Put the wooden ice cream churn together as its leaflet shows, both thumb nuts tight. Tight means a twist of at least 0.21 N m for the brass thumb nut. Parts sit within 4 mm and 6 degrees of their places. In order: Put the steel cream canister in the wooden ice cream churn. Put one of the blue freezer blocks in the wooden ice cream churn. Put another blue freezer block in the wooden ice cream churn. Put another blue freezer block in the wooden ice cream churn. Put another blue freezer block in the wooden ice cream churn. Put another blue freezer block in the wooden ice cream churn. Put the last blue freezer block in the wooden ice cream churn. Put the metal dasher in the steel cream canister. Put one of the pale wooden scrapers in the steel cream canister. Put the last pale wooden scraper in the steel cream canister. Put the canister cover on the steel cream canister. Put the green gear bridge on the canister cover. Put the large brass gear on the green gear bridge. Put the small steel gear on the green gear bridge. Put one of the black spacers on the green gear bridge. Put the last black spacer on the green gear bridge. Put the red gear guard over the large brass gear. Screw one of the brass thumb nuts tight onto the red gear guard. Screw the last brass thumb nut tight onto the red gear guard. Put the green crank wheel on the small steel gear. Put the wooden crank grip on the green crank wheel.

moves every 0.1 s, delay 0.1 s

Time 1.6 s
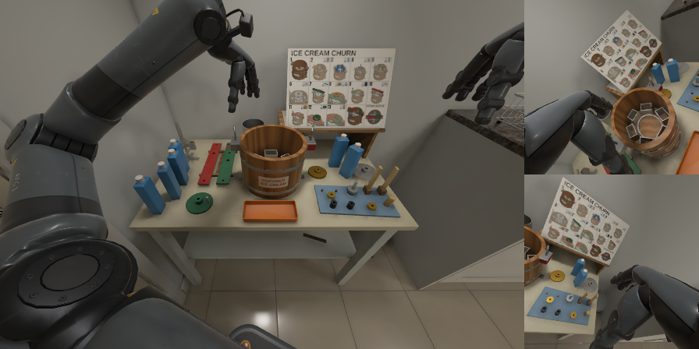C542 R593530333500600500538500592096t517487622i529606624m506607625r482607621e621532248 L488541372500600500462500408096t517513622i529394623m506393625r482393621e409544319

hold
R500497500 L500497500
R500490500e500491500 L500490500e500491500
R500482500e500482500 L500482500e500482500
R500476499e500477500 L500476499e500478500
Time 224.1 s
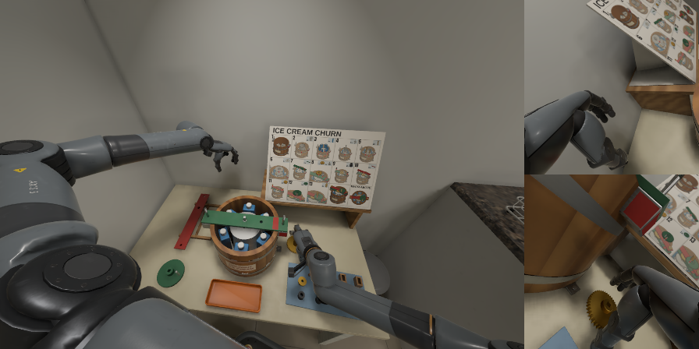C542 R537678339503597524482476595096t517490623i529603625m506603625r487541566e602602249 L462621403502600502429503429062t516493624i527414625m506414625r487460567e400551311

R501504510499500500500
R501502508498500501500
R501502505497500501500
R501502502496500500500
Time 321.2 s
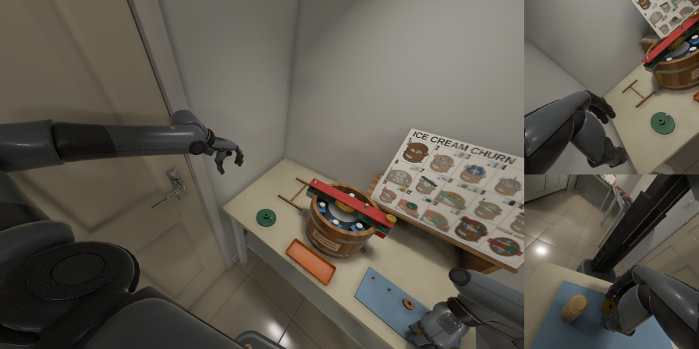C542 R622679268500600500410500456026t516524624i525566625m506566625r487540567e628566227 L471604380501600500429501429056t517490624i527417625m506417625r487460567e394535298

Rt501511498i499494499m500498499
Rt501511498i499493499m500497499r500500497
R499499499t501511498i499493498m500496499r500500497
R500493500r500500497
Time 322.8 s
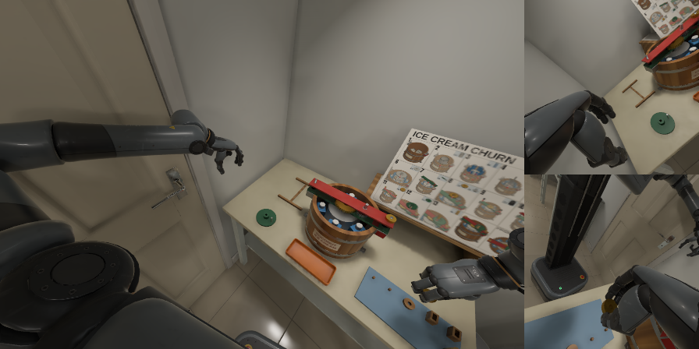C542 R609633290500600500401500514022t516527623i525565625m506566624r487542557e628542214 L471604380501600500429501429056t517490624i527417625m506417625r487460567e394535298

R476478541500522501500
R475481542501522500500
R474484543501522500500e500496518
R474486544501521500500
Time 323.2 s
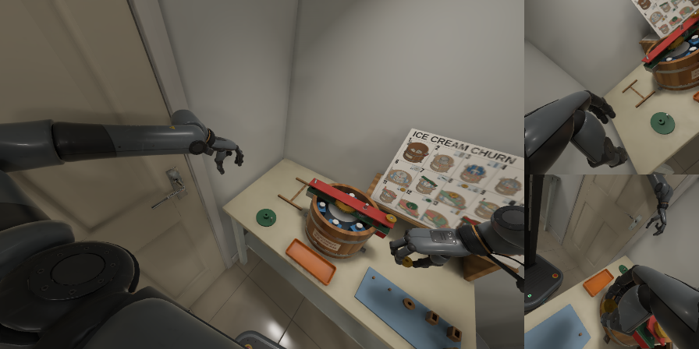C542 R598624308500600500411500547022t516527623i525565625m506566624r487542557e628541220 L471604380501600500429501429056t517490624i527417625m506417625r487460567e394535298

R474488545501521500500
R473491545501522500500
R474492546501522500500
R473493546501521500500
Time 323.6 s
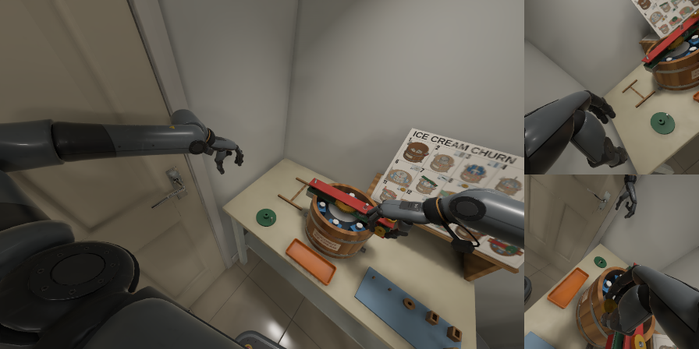C542 R587619328499600500432500573022t516527623i525565625m506566624r487542557e627541233 L471604380501600500429501429056t517490624i527417625m506417625r487460567e394534298

R473494546502521500500
R472496547502521500500
R472497547501521499500
R473498547501521499500
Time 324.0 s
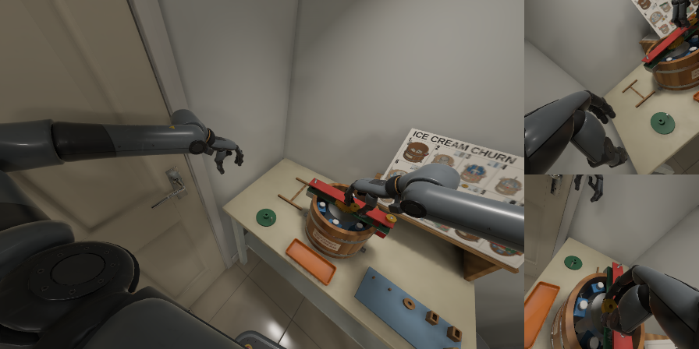C542 R574617348499600500458500591022t516527623i525565625m506566624r487542557e622544251 L471604380501600500429501429056t517490624i527417625m506417625r487460567e394534298

R474499547501521500500e477512544
R473500547501520500500
R473500546502520499500
R477501540502518499500
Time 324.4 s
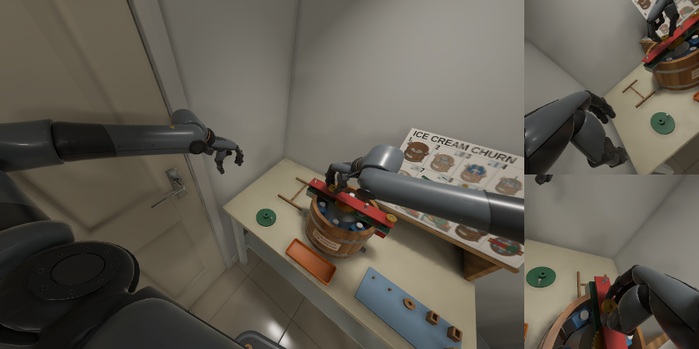C542 R562616368499600500488500599022t516527623i525565625m506566624r487542557e610549270 L471604380501600500429501429056t517490624i527417625m506417625r487460567e394534298

R482501532501514499500
R489503520501509499500
R495505510501505499500
R499505504
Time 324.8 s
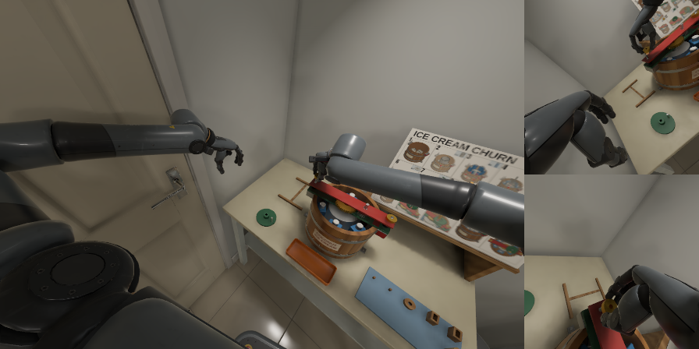C542 R555617380500600501506499600022t516527623i525565625m506566624r487542557e601553279 L471604380501600500429501429056t517490624i527417625m506417625r487460567e394534298

hold
hold
hold
hold
hold
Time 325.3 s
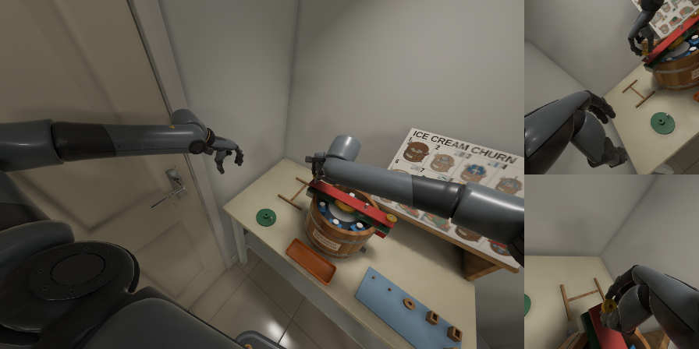C542 R555618381500600502507498600022t516527623i525565625m506566624r487542557e600553279 L471604380501600500429501429056t517490624i527417625m506417625r487460567e394534298

R501500500
R503500501498500500500
hold
R500499501
R500501500
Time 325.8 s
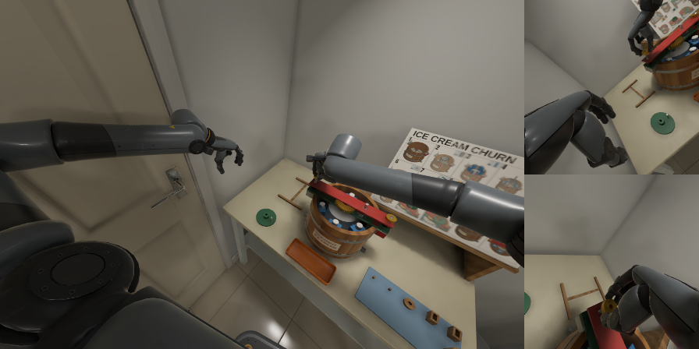C542 R555618382500600500507500600022t516527623i525565625m506566624r487542557e599553280 L471604380501600500429501429056t517490624i527417625m506417625r487460567e394534298

R500503500
R500505500
R500506500
R500506500
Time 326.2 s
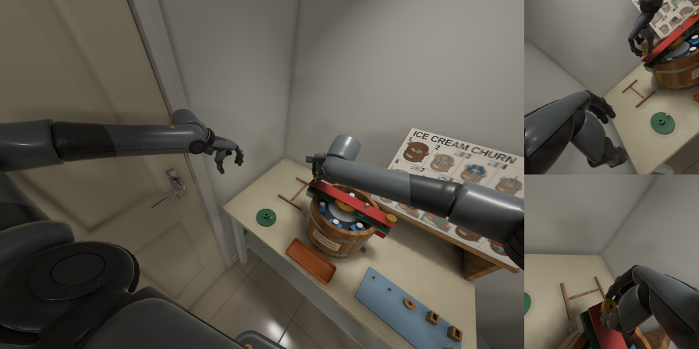C542 R555619382500600500507500600022t516527623i525565625m506566624r487542557e599554280 L471604380501600500429501429056t517490624i527417625m506417625r487460567e394534298

R500505499
R501505499
R501505500
R500505500e498499502
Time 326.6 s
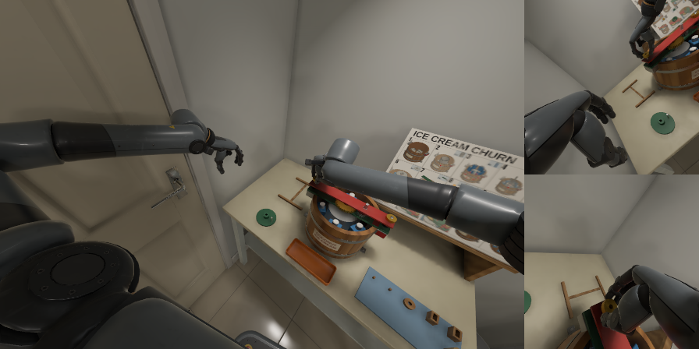C542 R555622382500600500507500600022t516527623i525565625m506566624r487542557e599556280 L471604380501600500429501429056t517490624i527417625m506417625r487460567e394534298

R500505500
R500505500
R500507499
R501500500
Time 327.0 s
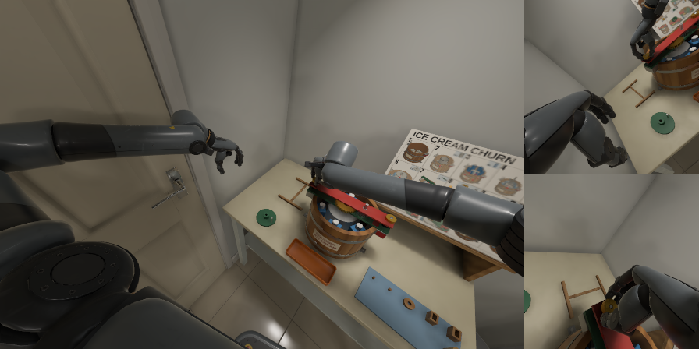C542 R555624382500600501507499600022t517527623i525565625m506565624r487542557e599556281 L471604380501600500429501429056t517490624i527417625m506417625r487460567e394535299

hold
hold
hold
hold
hold
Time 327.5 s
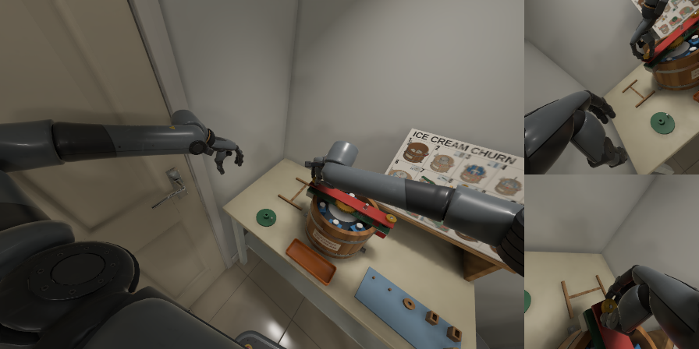C542 R556624382500600500507500600022t517527623i525565625m506565624r487542557e599556280 L471604380501600500429501429056t517490624i527417625m506417625r487460567e394535299

R501500499500522500500t501519494i499489497m500493497
R501499499500544500500t503531489i499483495m500487495e479505514
R501499500500552500500t504536485i498479493m500484493
R501499500500553499500r500501500e457506522
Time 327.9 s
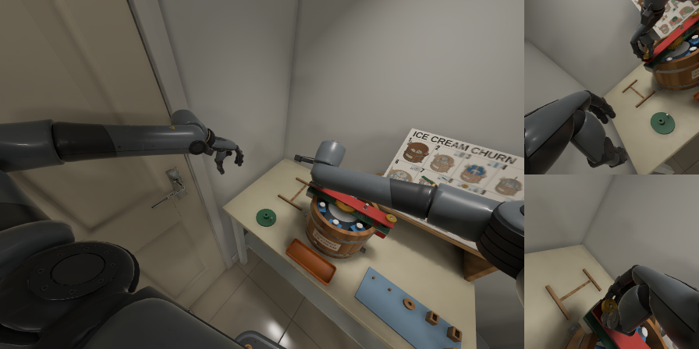C542 R556623382500600500557500583021t515528623i525564625m506565624r487542557e591558285 L471604380501600500429501429056t517490624i527417625m506417625r487460567e394535298

R501499500499551499500t506537484i498479492m500484493
R501499499499548499500t505530489i499483495m500487495
R501499498500531499500t502512497i500494498m500495498
Rt501500500i500501500m500501500r500499500
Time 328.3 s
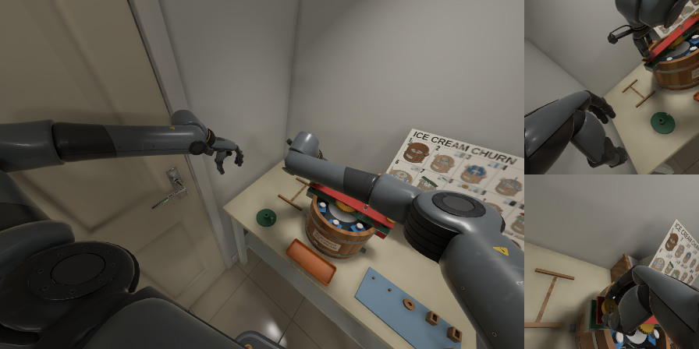C542 R556623382500600499595500530021t514528623i525564625m506565624r486543557e570561291 L471605379501600500429501429056t517490624i527417625m506417625r487460567e394535298

R501499498500501500500t501499500i500501500
Rt501498500i500502500m500501500
Rt500498500i500502500m500502500
Rt499497500i500503500m500503500
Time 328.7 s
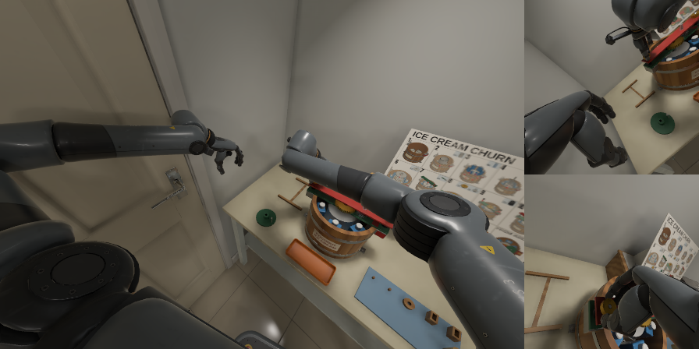C542 R556623382500600499596500529027t515524623i525567625m506567624r487542557e569562292 L471604380501600500429501429056t517490624i527417625m506417625r487460567e394535299

hold
Ri500502500
Rt501500500i500502499m500501500r500499505
R499500501t502501500
R495501512500498500500r500499505
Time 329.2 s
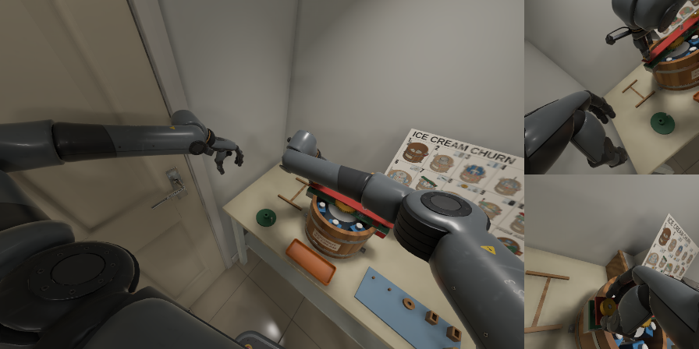C542 R556623382500600499596500529031t515522624i526570625m506569624r487541559e569562292 L471604380501600500429501429056t517490624i527417625m506417625r487460567e394535298

R489501523500495500500m500501500r500499505e457500504
R486499512500493500500r500499505e480496504
R486498494501493500500e519493500
R495499482501494500500
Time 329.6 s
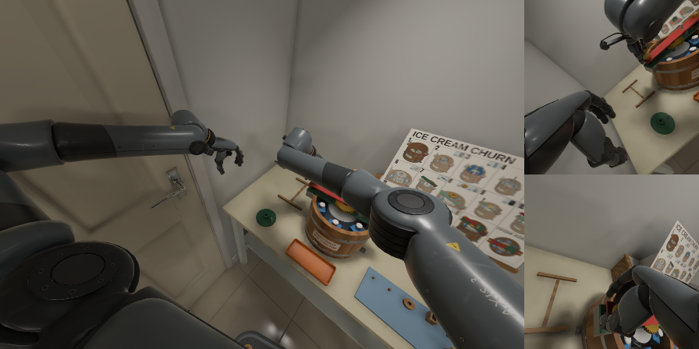C542 R552623386501600499593500536032t516523624i526571624m506572625r487540565e564560293 L471605379501600500429501429056t517490624i527417625m506417625r487460567e395535298

R503500475500494500500
R507501473499494501500m500489498
R508500475499493501500m500486498
R512500481499493500500i499491499m500490498
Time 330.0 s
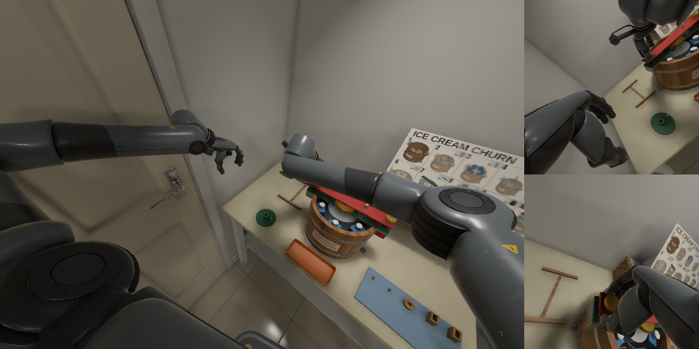C542 R553623378501600500589499546036t516523624i527580625m506572625r487540566e580558289 L471604379501600500429500429056t517490624i527417625m506417625r487460567e393534298

R517500491500494500500i499488499m500499500
R518500506500494501500i499490499m500503500
R516501519499494501500i500498500m500504501
R506501523499494500500i500502501
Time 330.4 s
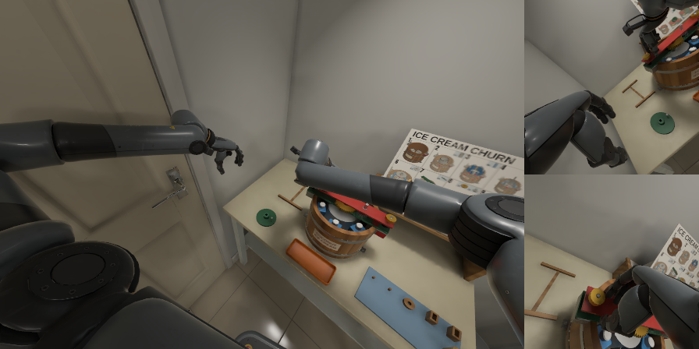C542 R560623378500600500584500554029t516523624i525567624m506569624r487540566e586558287 L471604380501600500429501429056t517490624i527417625m506417625r487460567e394535299

R494500521500493500500
R487498519501493500500i500502500
R482498519502494500500t508505500e479499508
R477499515501494500500t512510500e480498508
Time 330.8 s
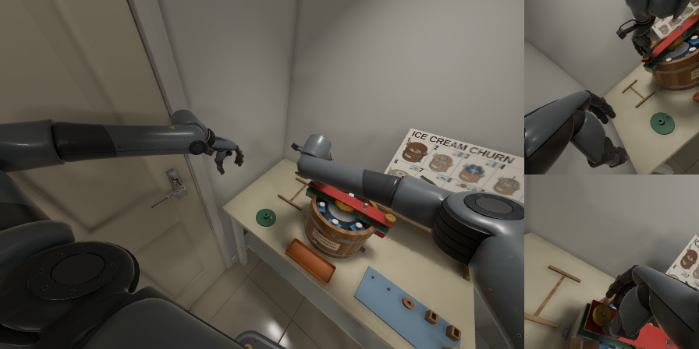C542 R558623386500600499578501563041t508513623i526570625m506571625r487540566e578559291 L471604380501600501429501429056t517490624i527417625m506417625r487460567e394535300

R476501506500494500500t511514499e490499503 L498502503
R481501492501494500500t503506499e506498499 L500501501
R492499480501494500500t499500500e522496492
R504498476501494500500t497498500e528495491
